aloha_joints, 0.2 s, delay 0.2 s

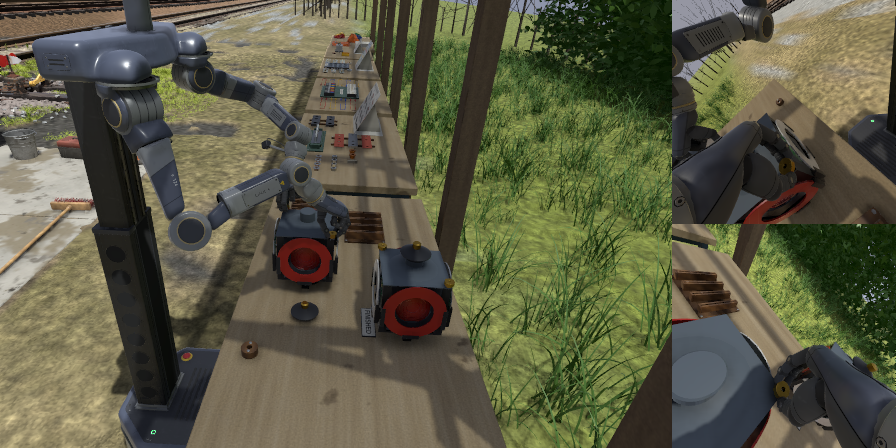R joints 31 34 -64 89 22 -68 15, 536 -73 210, 0 0 -100, 93 37 0, 15, tips 7 33 123, 26 60 124, 8 65 124, -10 43 56, -22 42 51. L joints 51 68 -106 97 97 -54 -58, 379 83 211, -1 0 -100, 13 99 0, 18, tips 15 -30 124, 24 -62 125, 7 -64 125, -10 -43 56, -22 -42 51. Torso joints 820. Base. Camera 553 -1158 841, 0 87 -48, 100 3 5
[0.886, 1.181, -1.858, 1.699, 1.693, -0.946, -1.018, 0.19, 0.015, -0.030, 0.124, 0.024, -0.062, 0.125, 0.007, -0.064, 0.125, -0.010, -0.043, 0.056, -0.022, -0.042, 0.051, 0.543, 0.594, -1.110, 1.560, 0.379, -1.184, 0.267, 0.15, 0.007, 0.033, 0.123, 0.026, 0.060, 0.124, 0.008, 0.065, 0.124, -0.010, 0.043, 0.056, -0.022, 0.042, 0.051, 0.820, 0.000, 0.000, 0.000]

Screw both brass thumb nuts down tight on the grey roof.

[0.884, 1.182, -1.855, 1.696, 1.692, -0.945, -1.021, 0.03, 0.011, -0.045, 0.119, 0.023, -0.058, 0.124, 0.006, -0.058, 0.123, -0.011, -0.043, 0.055, -0.021, -0.041, 0.052, 0.531, 0.590, -1.103, 1.564, 0.352, -1.195, 0.306, 0.01, 0.025, 0.070, 0.102, 0.021, 0.042, 0.117, 0.005, 0.045, 0.115, -0.010, 0.043, 0.056, -0.022, 0.042, 0.051, 0.820, 0.000, 0.000, 0.000]
